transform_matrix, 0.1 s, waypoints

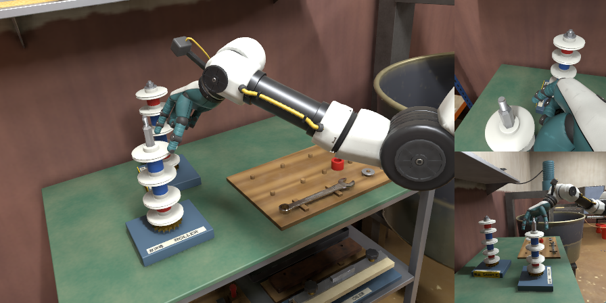R 695 -171 237, 38 48 -79, 78 -62 0, 60, tips 15 -4 124, 14 98 125, 7 44 74, -10 40 65, -21 39 59. Base. Camera 244 372 544, 44 -77 -46, -89 -45 -10
matrix: 0.492 0.782 0.383 0.695 0.617 -0.624 0.479 -0.171 0.614 0.001 -0.789 0.237; gripper: 0.060; thumb: 0.015 -0.004 0.124; index: 0.014 0.098 0.125; middle: 0.007 0.044 0.074; ring: -0.010 0.040 0.065; little: -0.021 0.039 0.059
base: 0.000 0.000 0.000

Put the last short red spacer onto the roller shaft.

matrix: 0.564 0.698 0.440 0.635 0.551 -0.716 0.429 -0.244 0.615 0.000 -0.788 0.230; gripper: 0.035; thumb: 0.015 0.015 0.125; index: 0.015 0.077 0.126; middle: 0.007 0.043 0.073; little: -0.021 0.039 0.058
